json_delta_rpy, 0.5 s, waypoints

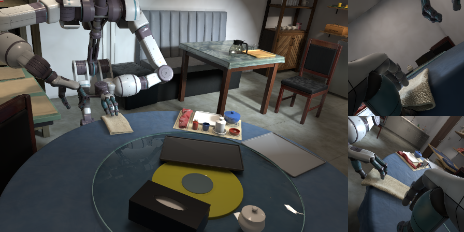R 629 -306 150, 3 14 -99, 20 97 15, 36, tips 21 30 153, 30 86 154, 6 86 154. L 529 -77 7, 72 2 -70, -70 -3 -72, 58, tips 22 -20 153, 30 -98 154, 6 -99 154. Base. Camera 2048 -608 794, -76 48 -43, 49 86 9

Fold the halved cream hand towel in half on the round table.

{"right": {"position": {"x": 0.0, "y": 0.0, "z": -0.1}, "thumb": {"thumb_x": 0.1, "thumb_y": -0.3, "thumb_z": 0.0}, "index": {"index_x": 0.0, "index_y": 0.1, "index_z": 0.0}, "middle": {"middle_x": 0.0, "middle_y": 0.2, "middle_z": 0.0}}, "left": {"position": {"x": -5.2, "y": -0.1, "z": 4.8}, "grip": 0.36, "thumb": {"thumb_x": 0.0, "thumb_y": -6.1, "thumb_z": -0.3}, "index": {"index_x": 0.0, "index_y": 8.0, "index_z": 0.0}, "middle": {"middle_x": 0.0, "middle_y": 9.3, "middle_z": 0.0}}, "base": {"forward": 0.1, "left": 0.1, "turn_left": 0.0}}
